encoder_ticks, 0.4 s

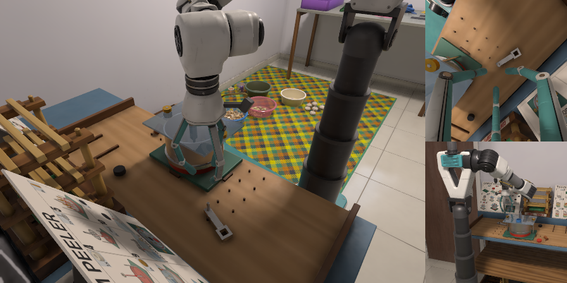R joints 46 31 -63 100 54 -97 50, 545 -129 153, -1 0 -100, 99 14 -1, 47, tips 0 -30 199, 26 15 199, -26 15 199. Torso joints 538. Base. Camera 866 172 567, -60 -53 -60, -65 76 -2
2574,2405,1328,3189,2668,949,2619,47,0,-30,199,26,15,199,-26,15,199,538,0,0,2048

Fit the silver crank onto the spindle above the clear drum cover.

2574,2262,1266,2980,2605,1047,2571,46,0,-30,199,25,14,199,-26,15,199,538,0,0,2048
